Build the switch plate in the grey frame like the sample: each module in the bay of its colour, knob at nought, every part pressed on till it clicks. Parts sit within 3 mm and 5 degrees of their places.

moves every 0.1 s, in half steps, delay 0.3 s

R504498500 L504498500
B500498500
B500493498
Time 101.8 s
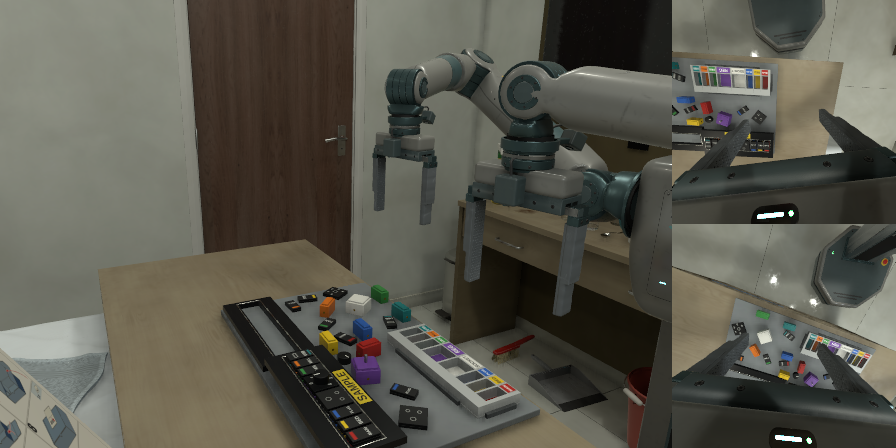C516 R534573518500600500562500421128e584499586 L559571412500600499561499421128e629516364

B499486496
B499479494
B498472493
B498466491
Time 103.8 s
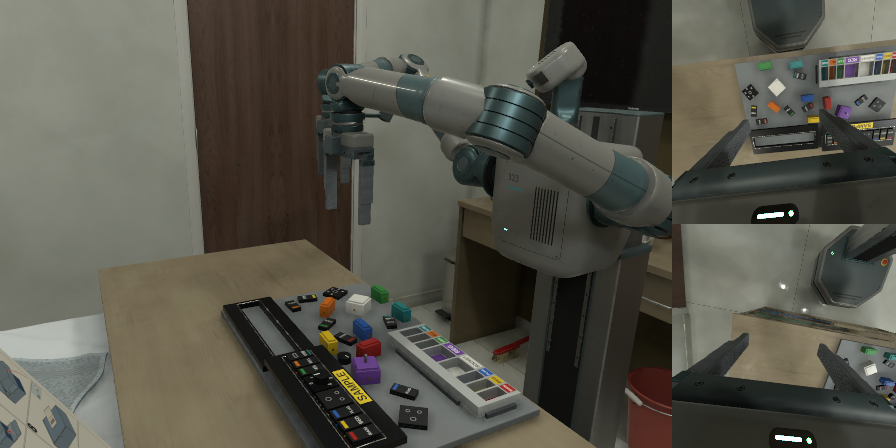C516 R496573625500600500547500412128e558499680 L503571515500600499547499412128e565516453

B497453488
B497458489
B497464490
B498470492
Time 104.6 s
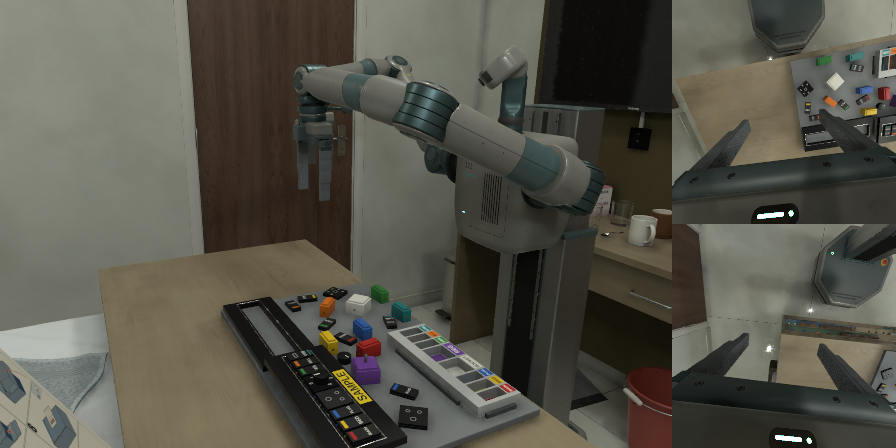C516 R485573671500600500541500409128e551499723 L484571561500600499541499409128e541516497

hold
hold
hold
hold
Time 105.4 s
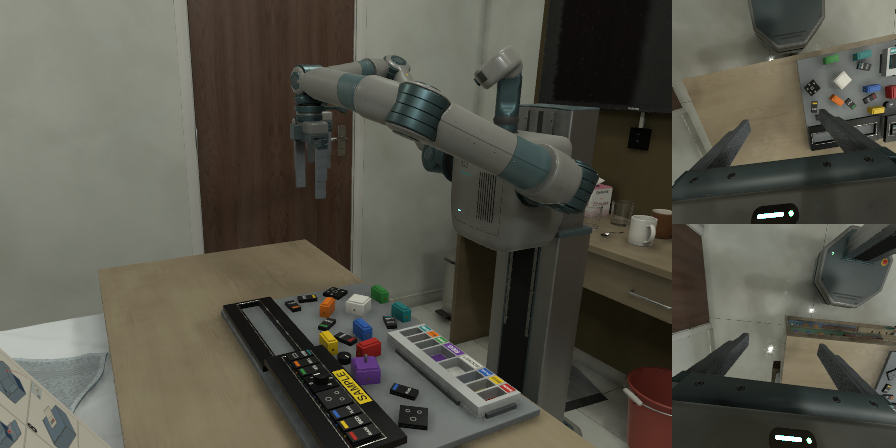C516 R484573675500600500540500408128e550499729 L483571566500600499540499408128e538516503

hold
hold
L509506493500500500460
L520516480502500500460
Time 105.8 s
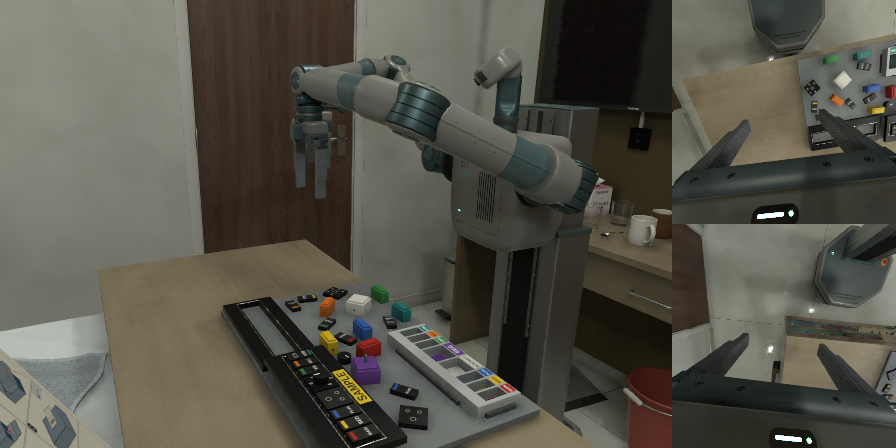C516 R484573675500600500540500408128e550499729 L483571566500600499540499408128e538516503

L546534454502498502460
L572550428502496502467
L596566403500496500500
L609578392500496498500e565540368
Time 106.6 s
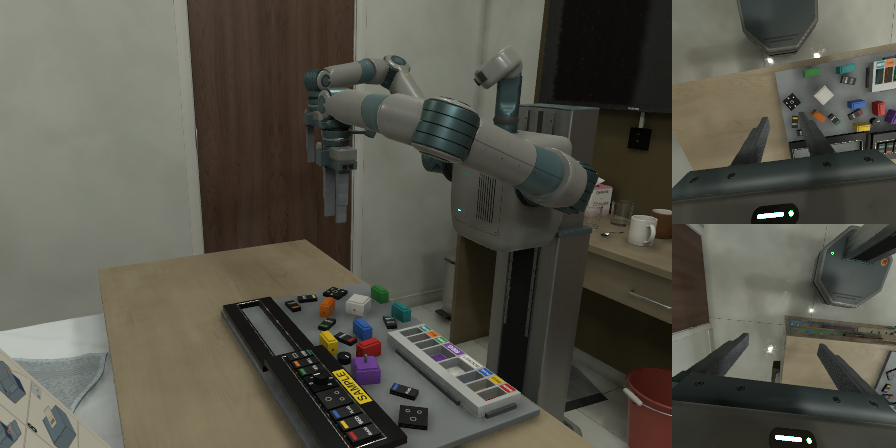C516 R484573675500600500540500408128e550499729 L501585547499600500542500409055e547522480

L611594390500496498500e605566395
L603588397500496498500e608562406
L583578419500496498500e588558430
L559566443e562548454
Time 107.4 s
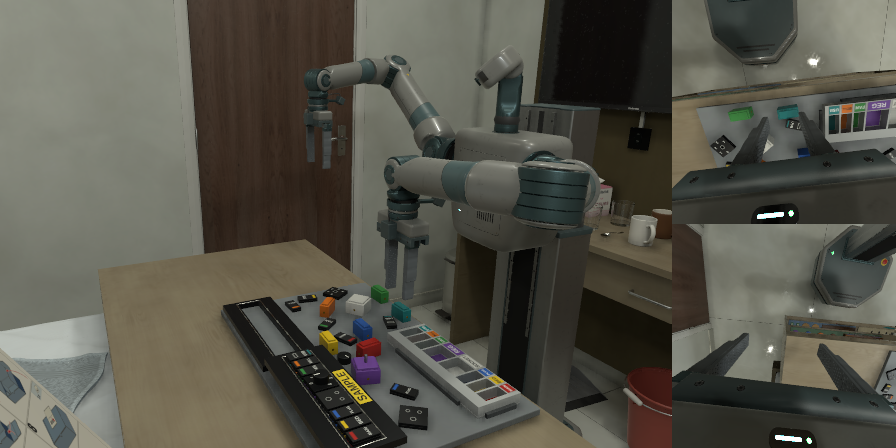C516 R484573675500600500540500408128e550499729 L534617513500600500547500412055e581542443

hold
hold
hold
hold
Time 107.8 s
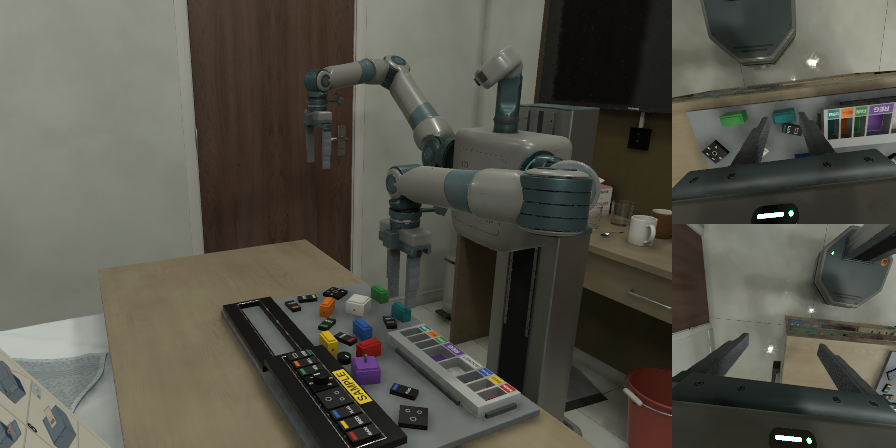C516 R484573675500600500540500408128e550499729 L535620512500600500547500412055e582545442

hold
hold
L504496500
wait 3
L502510498500498500500
L504520498
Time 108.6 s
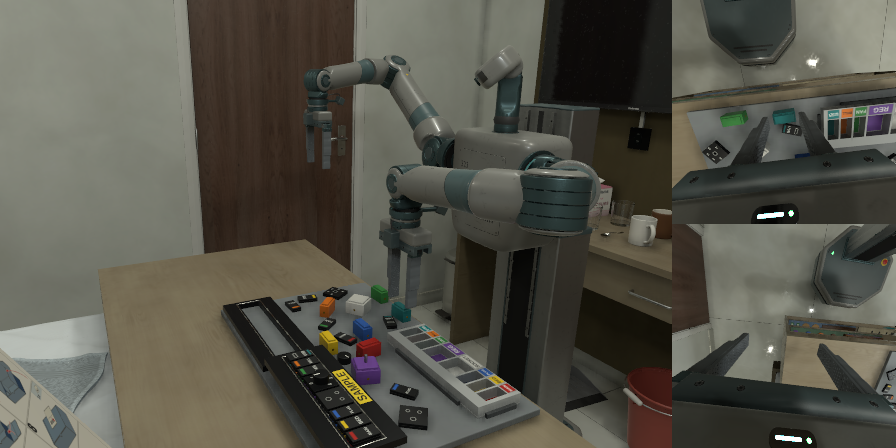C516 R484573675500600500540500408128e550499729 L535620512500600500547500412055e582545442

L504524498
L502518500
L502510500
hold
hold
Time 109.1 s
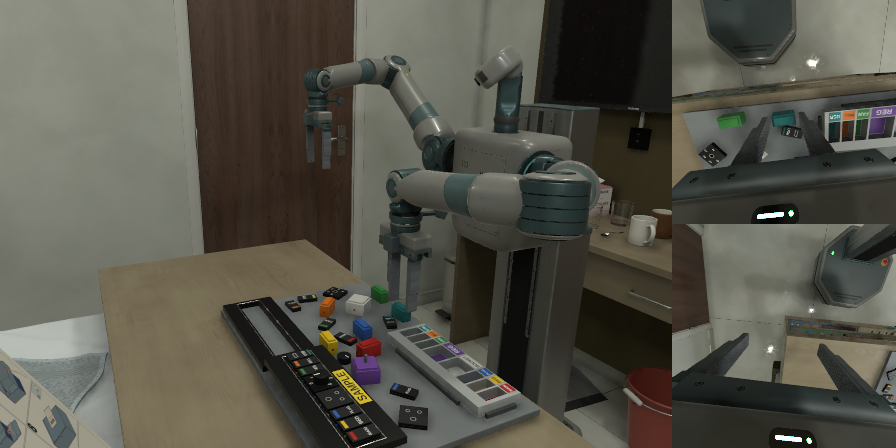C516 R484573675500600500540500408128e550499729 L535623512500600500547500412055e582547442

L502500500500500502476
hold
hold
hold
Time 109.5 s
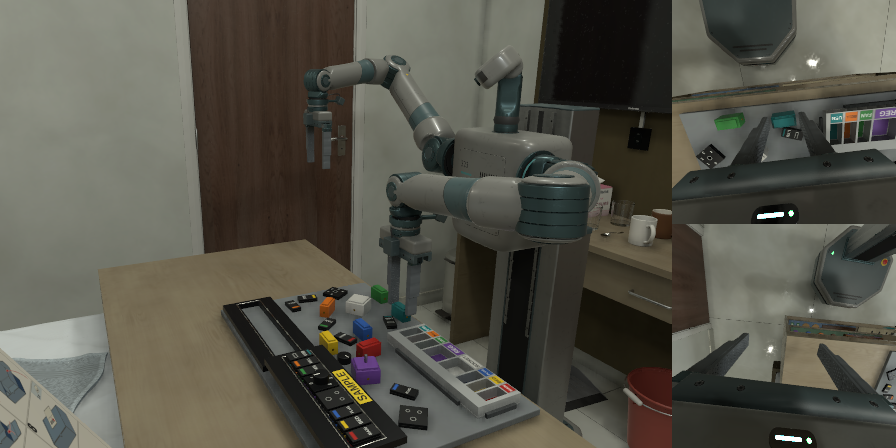C516 R484573675500600500540500408128e550499729 L535624512500600500547500412055e582548442

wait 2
L502480498500498500500
L502460496500494500500
L503444486500476500500
L504444474500454500500e529464491
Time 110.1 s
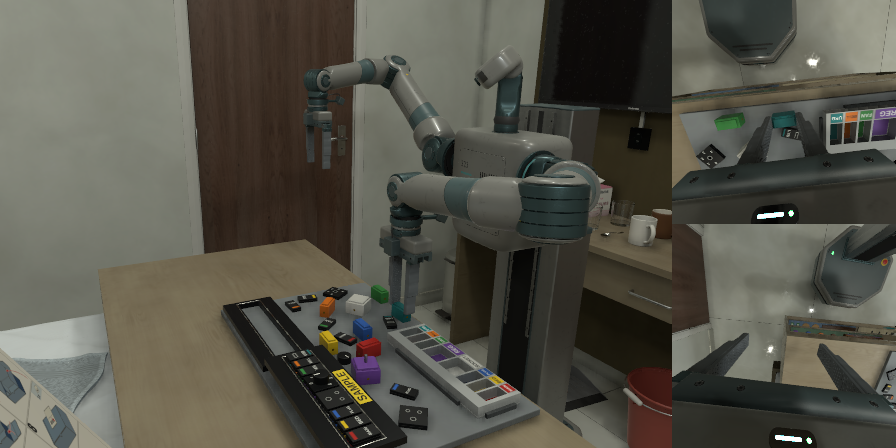C516 R484573675500600500540500408128e550499729 L535624512500600500547500412044e582548441

L506460453502424498500e545474484
L507480439502400498500e554486479
L508494429500386500500e558500477
L506498427498380500500e554502479
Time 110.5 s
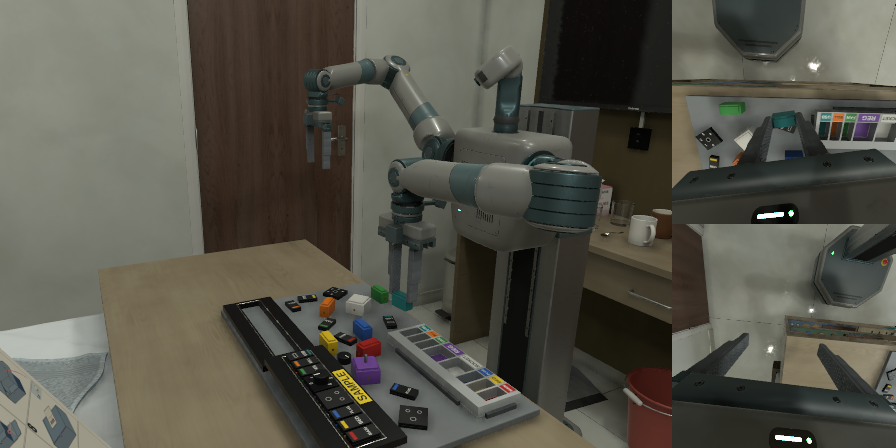C516 R484573675500600500540500408128e550499729 L536615509500600500563500422044e585543441

L506500429498380500500e553502481
L506500431500382500500e553500483
L507504441500400500500
L506508453500424500500
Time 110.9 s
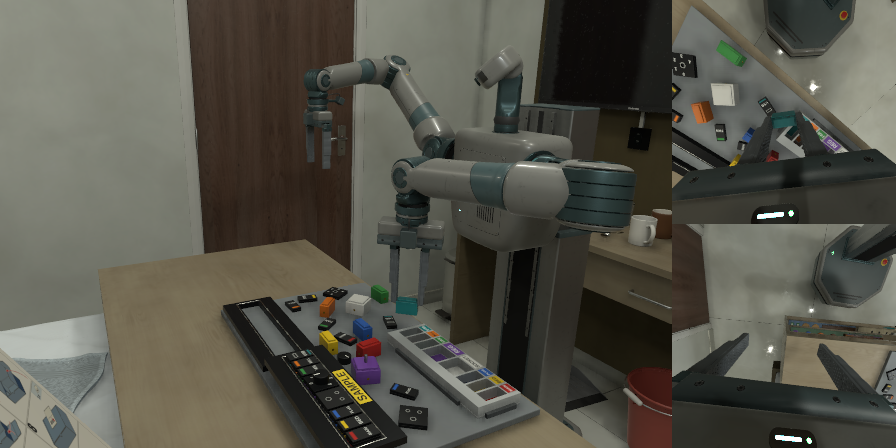C516 R484573675500600500540500408128e550499729 L536614497500600500598500482044e595541437

L504514474500454500500
L503516488498478500500
L502512496
L502508500
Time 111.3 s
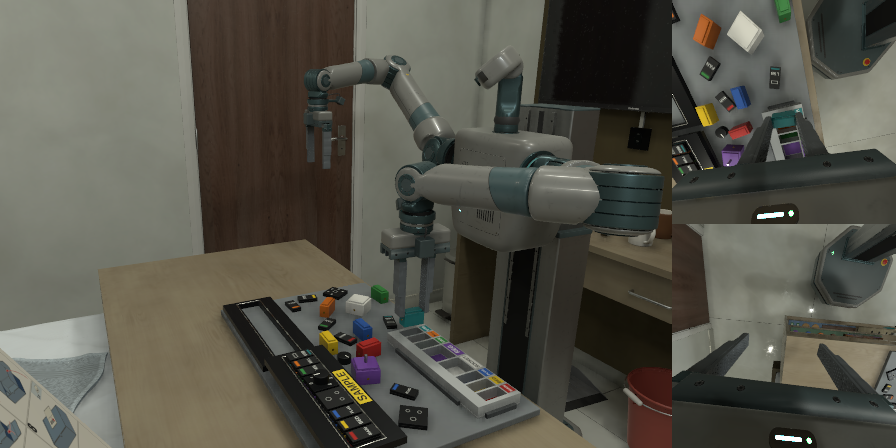C516 R484573675500600500540500408128e550499729 L537615487500600500592500539044e604542434

hold
hold
hold
hold
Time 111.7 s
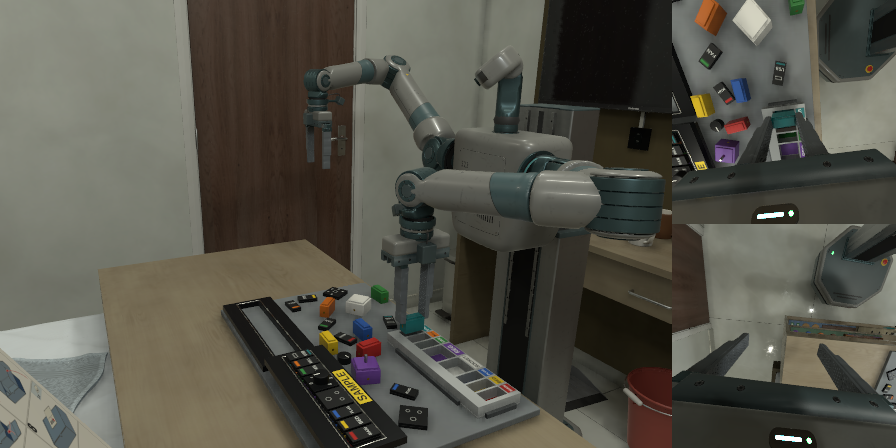C516 R484573675500600500540500408128e550499729 L537617486500600500590500544044e604543434

L500500502
L500502502502500500500
L500506502
L502510500
L502512500
L502512500
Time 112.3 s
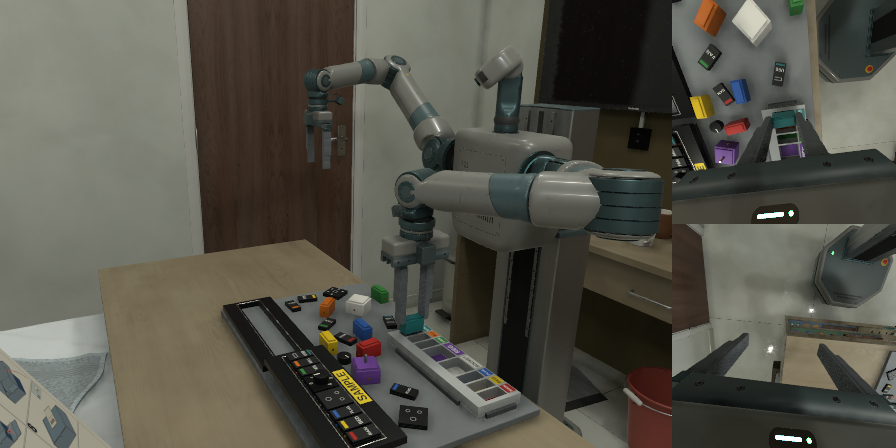C516 R484573675500600500540500408128e550499729 L537618486500600500590500544044e604544434

L502512500
L502512500
L502514500
L502516500
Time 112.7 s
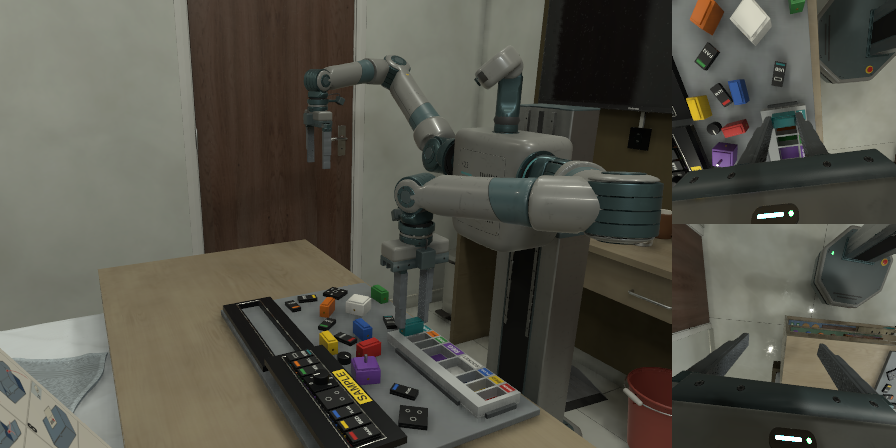C516 R484573675500600500540500408128e550499729 L537620486500600500590500544044e604545434

L502518500
L502516500
L502520500
L502524500
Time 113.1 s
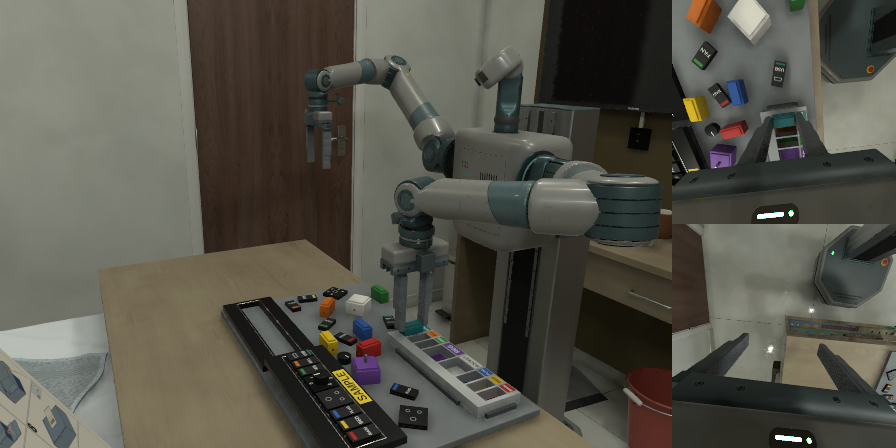C516 R484573675500600500540500408128e550499729 L537622486500600500590500544044e604546434

L502528500
L502528500
L502524500
hold
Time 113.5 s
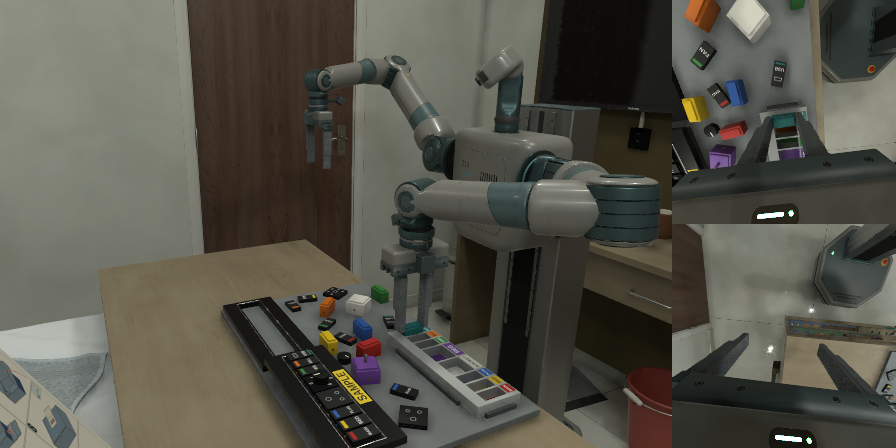C516 R484573675500600500540500408128e550499729 L537623486500600500590500544044e603546434

hold
L502510500
L502500500
L502498500
L502498500500500500512
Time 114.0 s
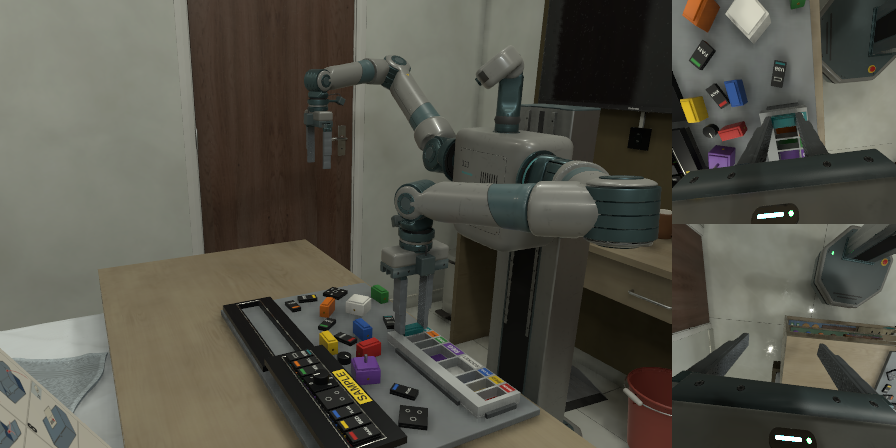C516 R484573675500600500540500408128e549499729 L537623486500600500590500544044e603547434

hold
hold
hold
L502496502
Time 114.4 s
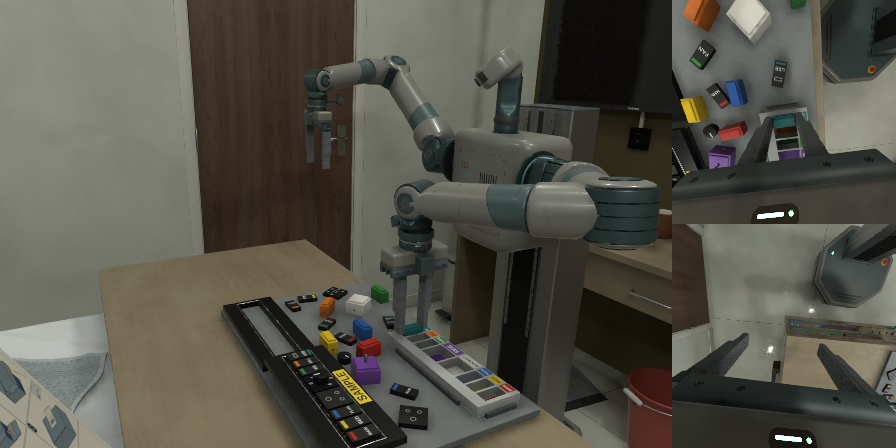C516 R484573675500600500540500408128e550499729 L537623486500600500590500545049e603547434

L500486502
L496474504500498500500e492480505
L477466516500488500500
L455464534500474500500
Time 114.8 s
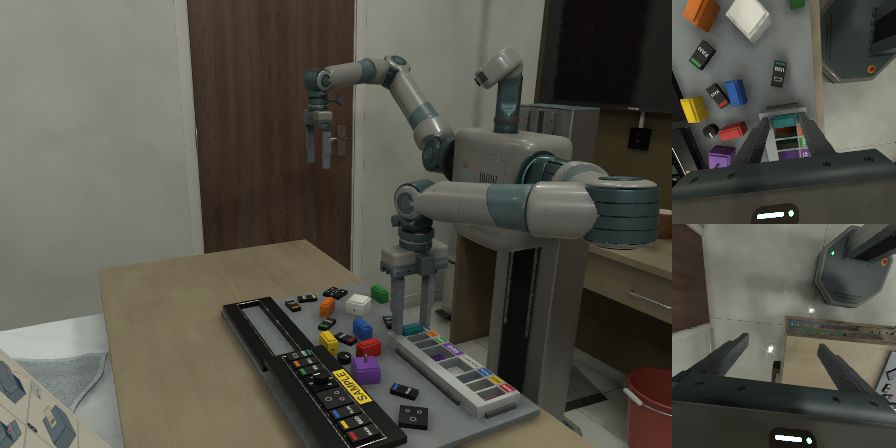C516 R484573675500600500540500408128e550499729 L537623486500600500590500544056e603547434

L423474559500458500500
L398488577500444500500
L381498589500436500500e363482566
L376500593500434500500e362484578
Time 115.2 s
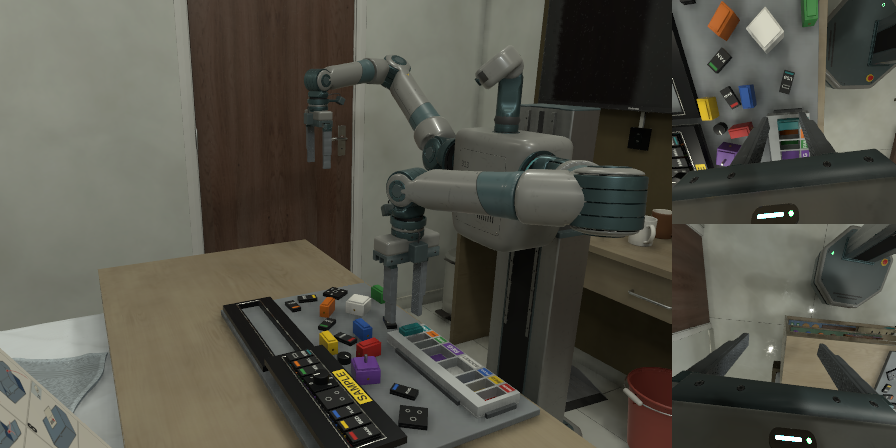C516 R484573675500600500540500408128e550499729 L532617490500600500585500553056e599543435

L379504591500436502500e371488585
L389508586500440502500
L411514566500452502500
L438516546500466502500
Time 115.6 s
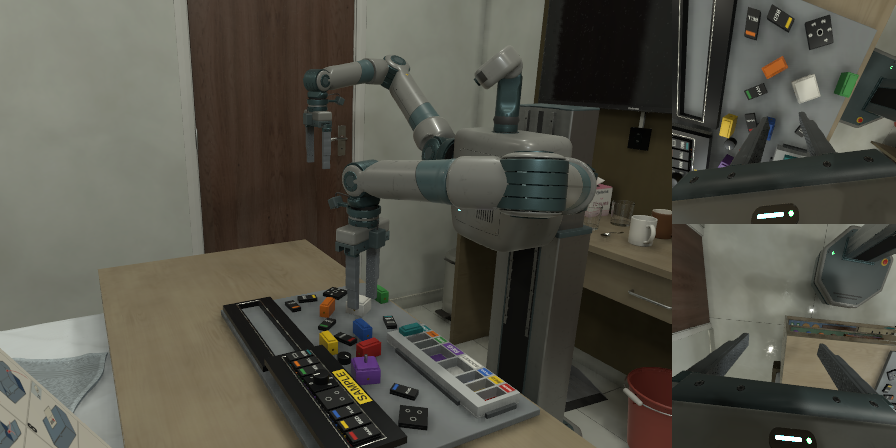C516 R484573675500600500540500408128e550499729 L510617506501600500558500581056e575539447

L468514523500480502500
hold
hold
L502500498
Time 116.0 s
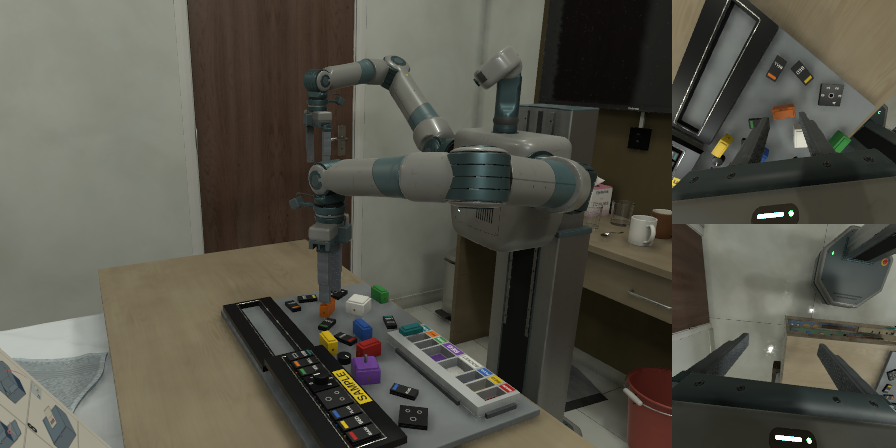C516 R484573675500600500540500408128e550499729 L495619517501600500533500594056e558539460

hold
hold
hold
L504508498500502502500
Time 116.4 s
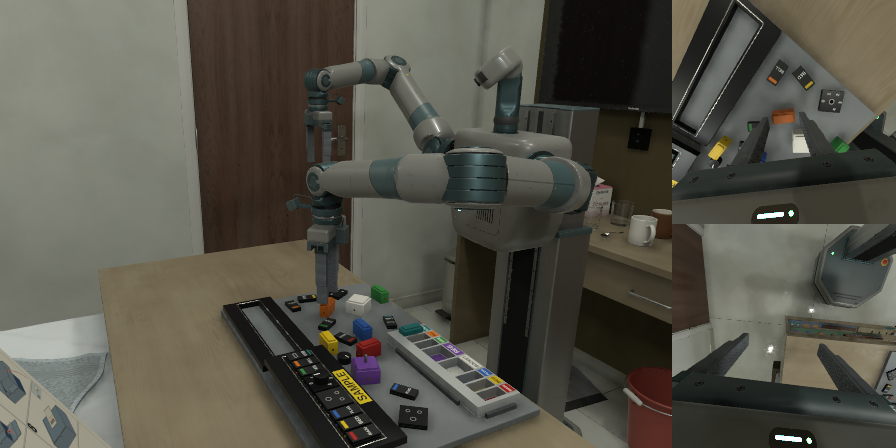C516 R484573675500600500540500408128e550499729 L494620518500600500531500595056e556540461

L504518498
L504524498
L502518498
L502510498
hold
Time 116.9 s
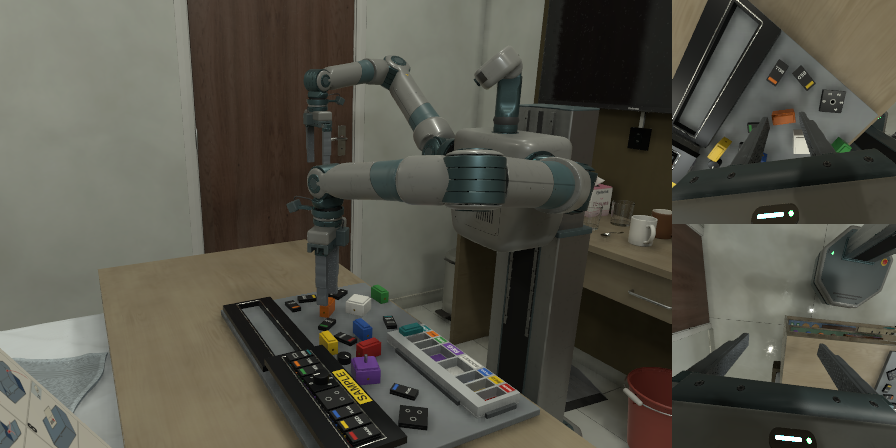C516 R484573675500600500540500408128e550499729 L494622518500600500532500595056e557541461

L502500500
L502498500500502500475
hold
hold
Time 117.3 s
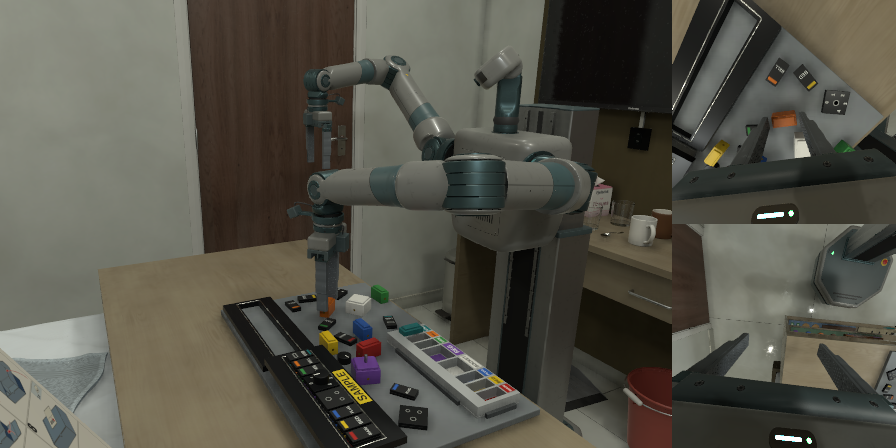C516 R484573675500600500540500408128e550499729 L494624517500600500532500595056e556543461

hold
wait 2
L504480498
L508458495502502500500
L524436480502510500500
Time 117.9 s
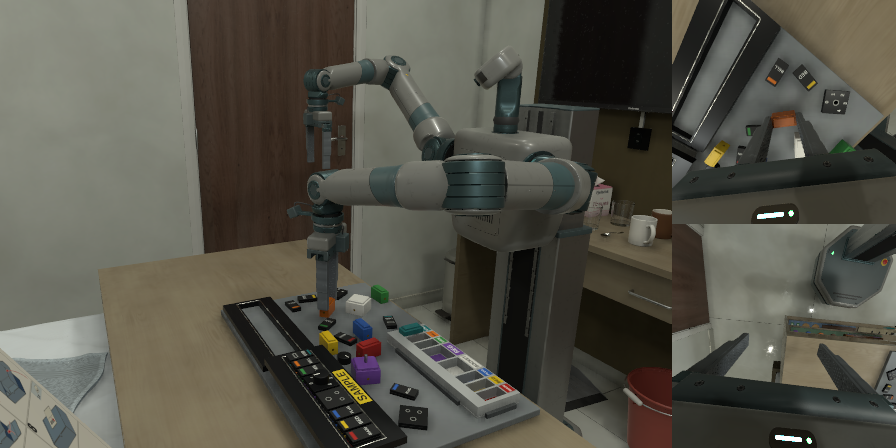C516 R484573675500600500540500408128e550499729 L494624517500600500533500594044e556543461

L549432462500522500500
L579446437500536500500e577474443
L601470419500548500500e600490427
L616488406500554498500e619502419
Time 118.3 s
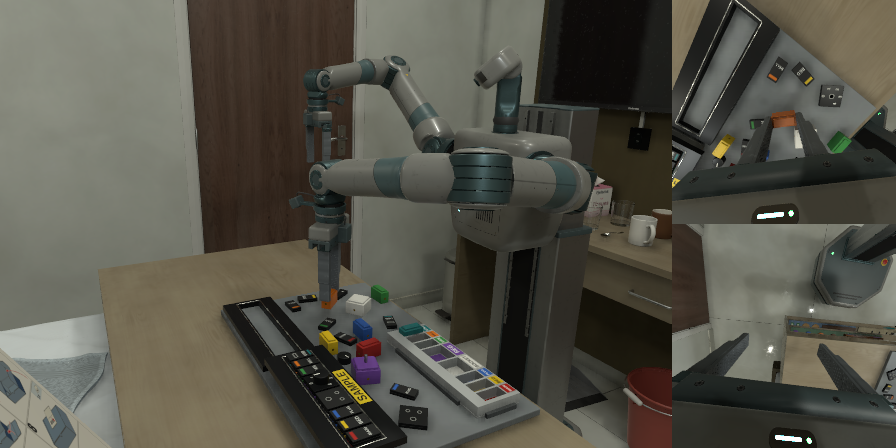C516 R484573675500600500540500408128e550499729 L496617516500600500536500593044e558540459

L622498401500558498500
L624500401500558498500
L620500405500556498500
L609508414500552498500
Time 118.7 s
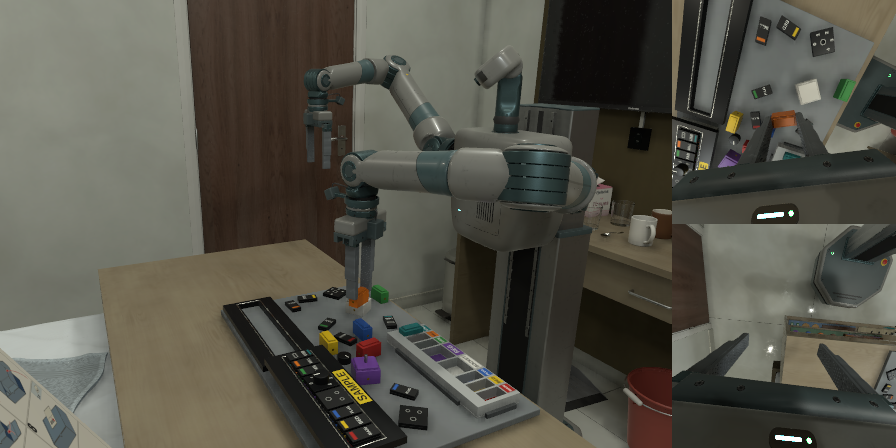C516 R484573675500600500540500408128e550499729 L514612501499600500562500579044e576537447

L592518428500544498500
L562526450498530498500e572524478
L534528473e537516489
L513522491498506500500e512506497
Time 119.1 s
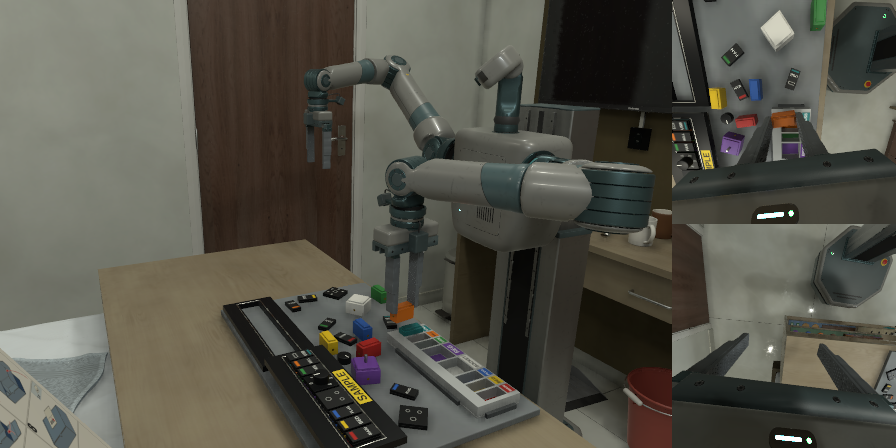C516 R484573675500600500540500408128e550499729 L534612485500600501585500553044e601541435

L504514498500502500500
hold
L502500500
hold
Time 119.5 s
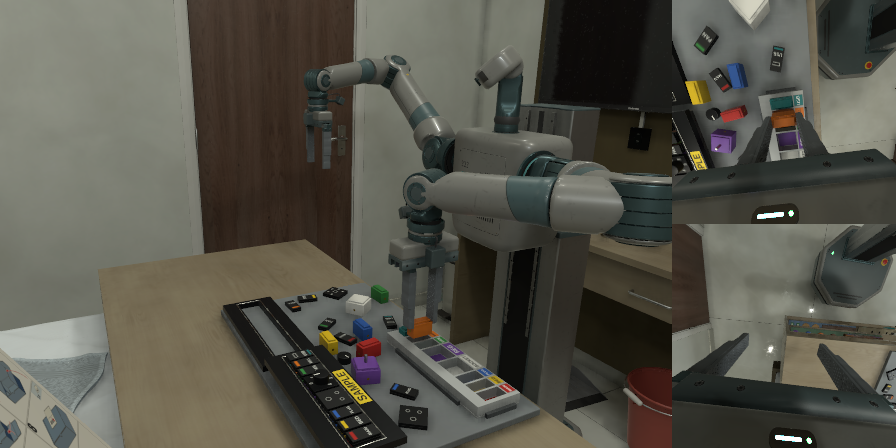C516 R484573675500600500540500408128e550499729 L540617480500600500589500545044e610545432

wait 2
L500500500
L500502500
L500506502
L500508502
L502510502
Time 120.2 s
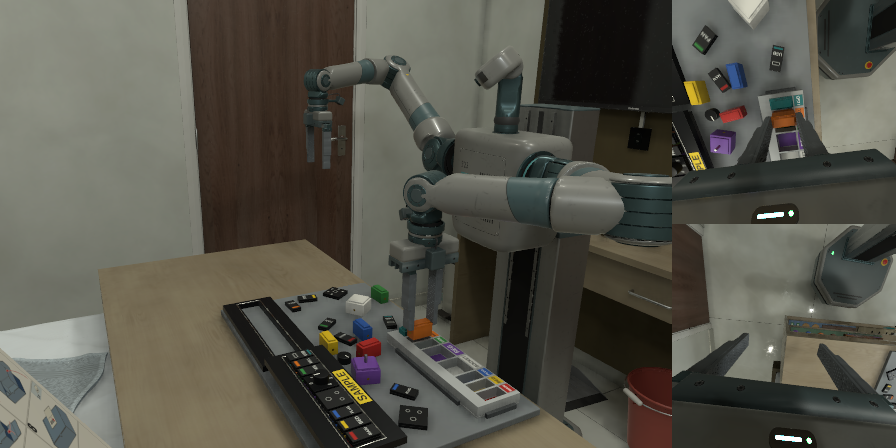C516 R484573675500600500540500408128e550499729 L540618480500600500590500545044e611545432

L502512500
L502512500
L502512500
L502512500
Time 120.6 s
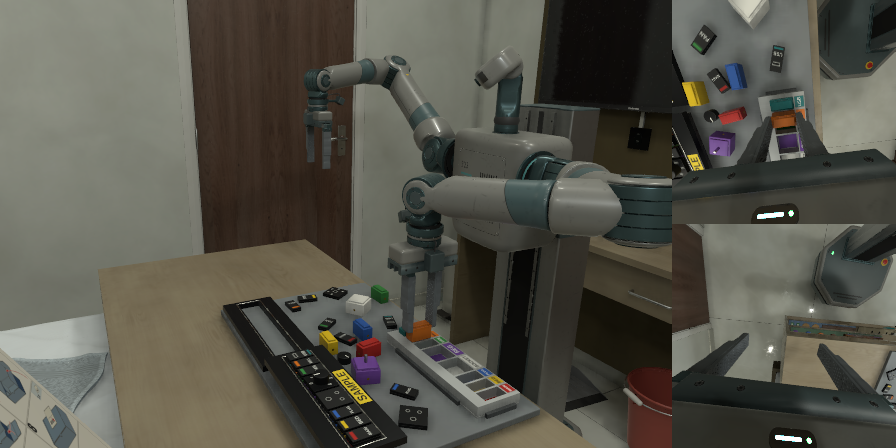C516 R484573675500600500540500408128e550499729 L540619480500600500590500545044e610546432

L502514500
L502516500
L502514500
L502518500
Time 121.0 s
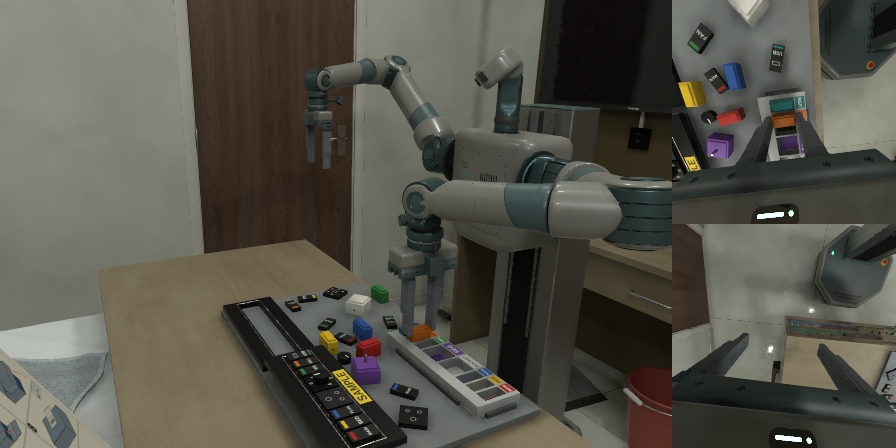C516 R484573675500600500540500408128e550499729 L540621480500600500590500545044e610547432

L502520500
L502524500
L502522500
L502522500
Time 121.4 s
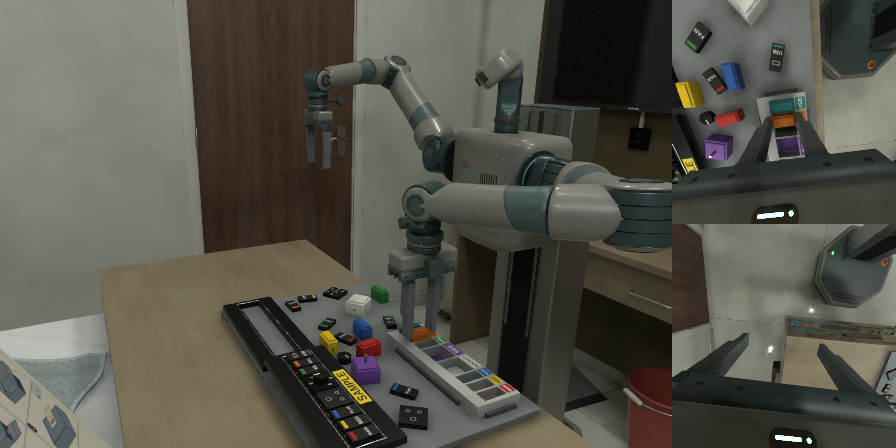C516 R484573675500600500540500408128e550499729 L540622480500600500589500545044e610548432

hold
L502524500
hold
hold
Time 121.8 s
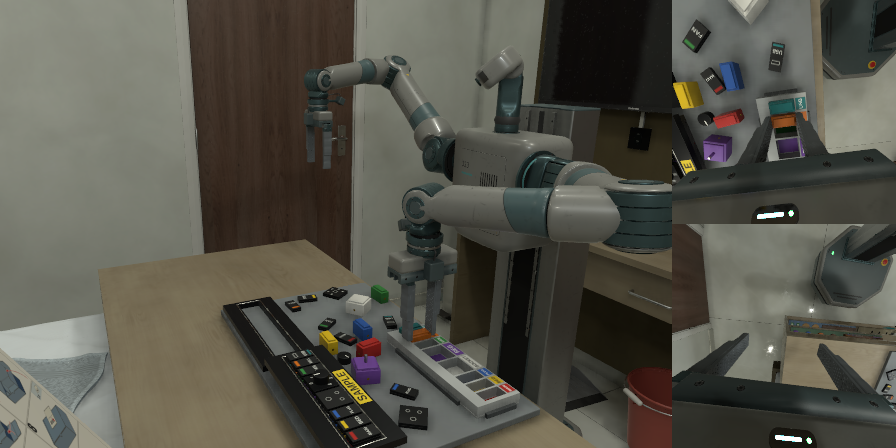C516 R484573675500600500540500408128e550499729 L540623480500600500590500545044e610548432

L502512500
L502502500
L502498500
L502498500500500500512
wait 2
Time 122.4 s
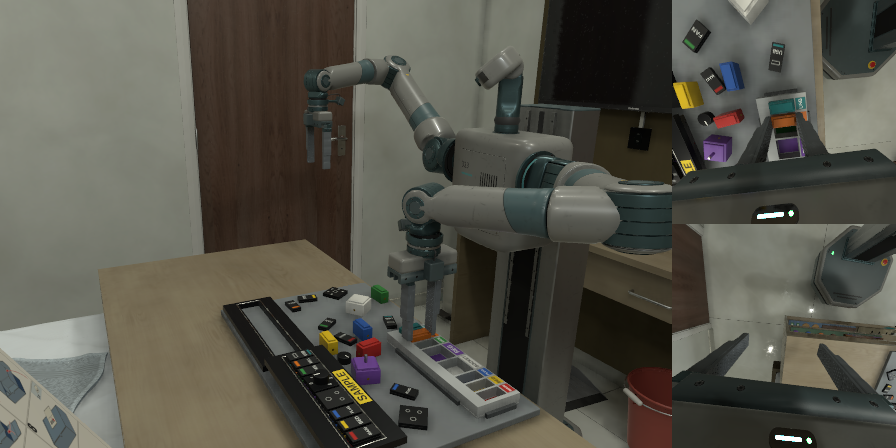C516 R484573675500600500540500408128e549499729 L540623480500600500589500545044e610548432

hold
hold
L502486500
L501474506500504500500
L496464524500520500500
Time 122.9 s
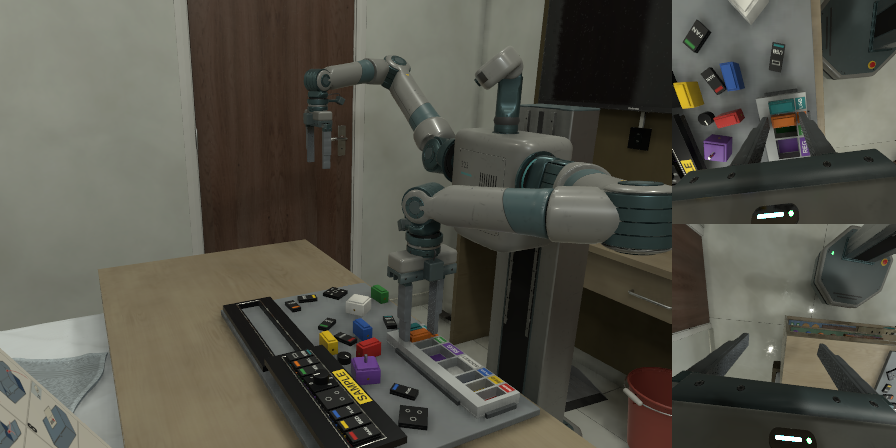C516 R484573675500600500540500408128e550499729 L540623480500600500589500545056e610548432

L488464551500540500500e459472512
L479474584500566500500
L473486609500586500500
L471496625500598500500
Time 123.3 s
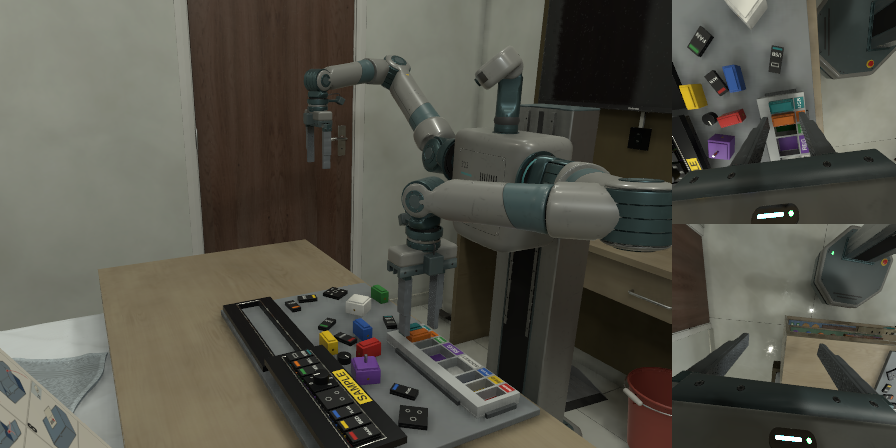C516 R484573675500600500540500408128e550499729 L540620481500600500591500541056e609547432

L469498629502602500500e380492549
L467498631502602502500e377486561
L469500631502602502500
L471506629502600502500
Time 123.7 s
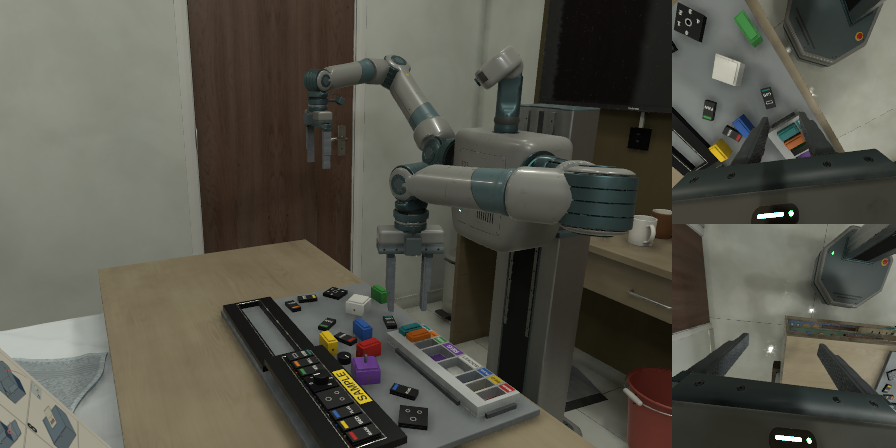C516 R484573675500600500540500408128e550499729 L535617498501600499600499494056e593543437

L472510621502594500500
L478514594502574500500
L485516563500552502500
L495512533502528502500
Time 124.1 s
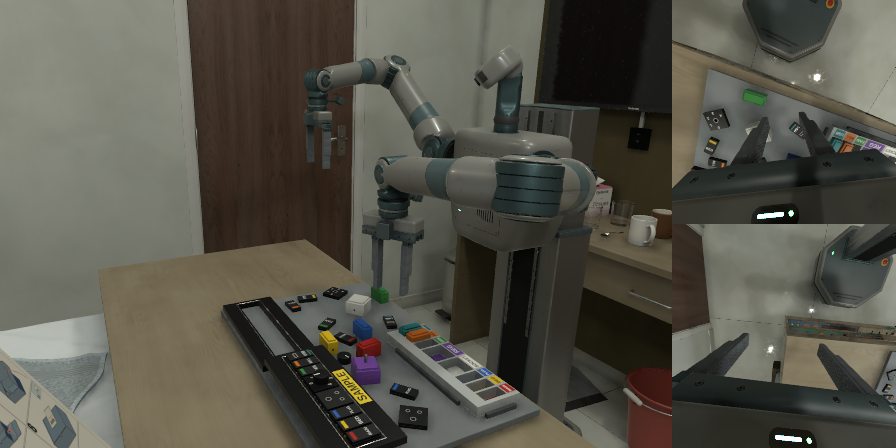C516 R484573675500600500540500408128e550499729 L529617522500600500577500436056e571541449

L499506512
hold
hold
hold
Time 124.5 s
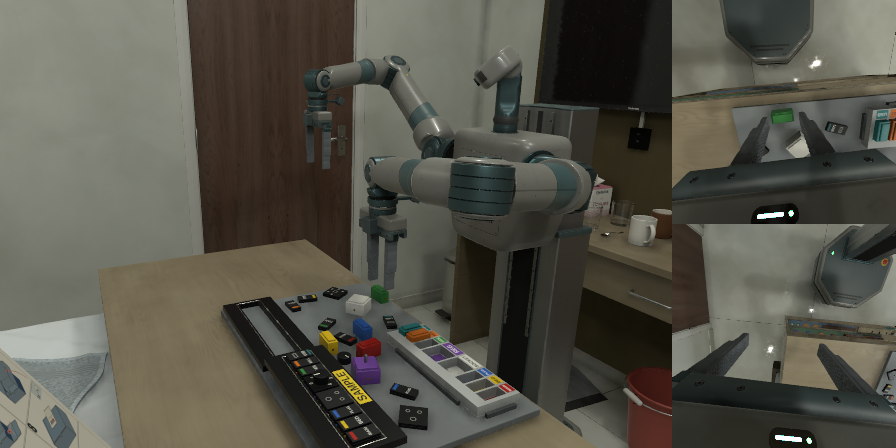C516 R484573675500600500540500408128e550499729 L525620536500600500548499412056e559544458

L502512500
L502522500e496508502
L502526498e496510502
L502518498e498508500
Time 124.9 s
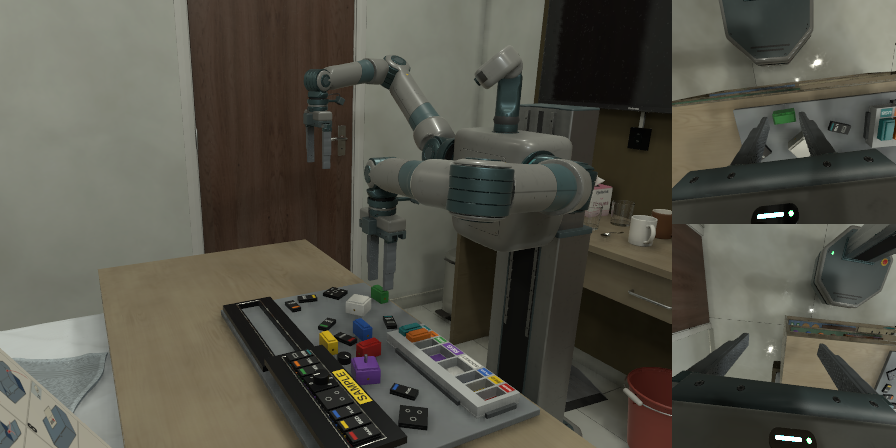C516 R484573675500600500540500408128e550499729 L525620536500600500547500412056e559544458

L502510498e496508504
Le498504502
hold
L502498500500500500475
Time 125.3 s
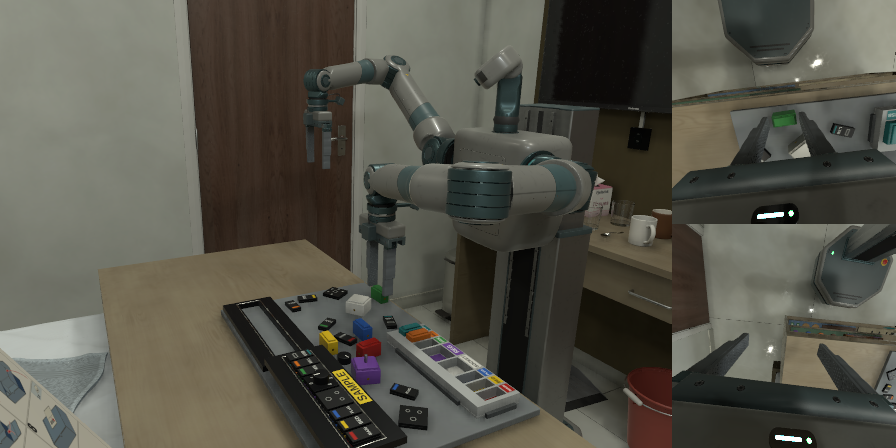C516 R484573675500600500540500408128e550499729 L525624536500600500547500412056e558546458

hold
hold
hold
hold
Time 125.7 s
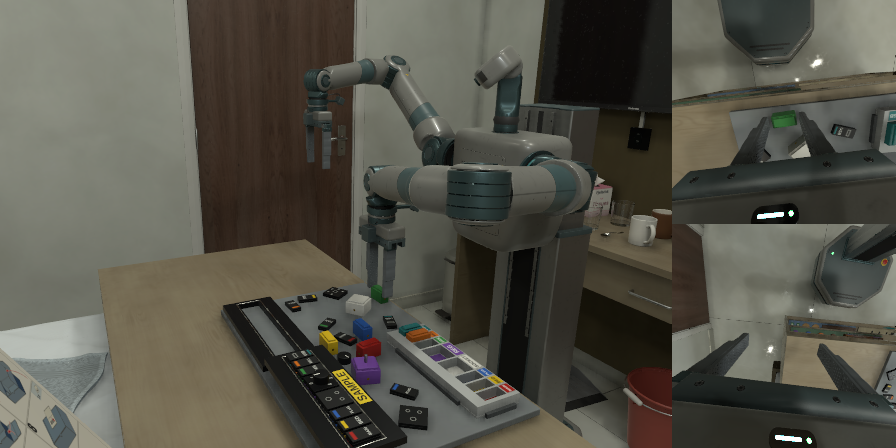C516 R484573675500600500540500408128e550499729 L525625536500600500547500412050e558546458

hold
L502478498500498502500
L503458494500496502500
L510438475500482502500
L518434450500464500500
L525448416500442500500
